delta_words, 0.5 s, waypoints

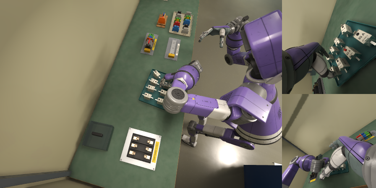R 424 618 634, -47 22 -86, -88 1 48, 96, tips 15 -12 123, 21 106 124, 4 106 125, -13 107 122. L 191 843 448, -22 85 -48, 91 0 -41, 38, tips 15 -10 124, 15 -83 125, 6 -44 75, -10 -40 66. Base. Camera 941, 3 90 43, 100 -3 0

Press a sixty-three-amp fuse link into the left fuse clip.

R right 0 L left 3 down 51 tipnear 1 close 1t500500500i500500500m500500500r500500500
